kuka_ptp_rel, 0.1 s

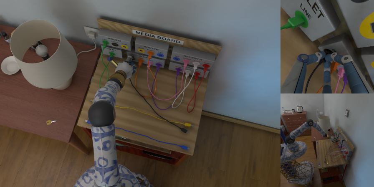R joints -13 55 -6 93 37 -24 44, 752 30 846, 80 -17 -58, 8 -92 39, 4, tips 0 -14 145, 2 1 139, -13 7 145. Torso joints 523. Base. Camera 92 -105 2248, 33 4 -94, 12 -99 0

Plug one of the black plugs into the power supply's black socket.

PTP_REL {A1 -0.17, A2 -0.43, A3 0.19, A4 0.93, A5 -0.07, A6 -0.59, A7 0.19}
GRIP(0.0)
SET_thumb({thumb_x 0.0, thumb_y -5.0, thumb_z 3.0})
SET_index({index_x 0.0, index_y 1.0, index_z 1.0})
SET_middle({middle_x -7.0, middle_y 5.0, middle_z 4.0})
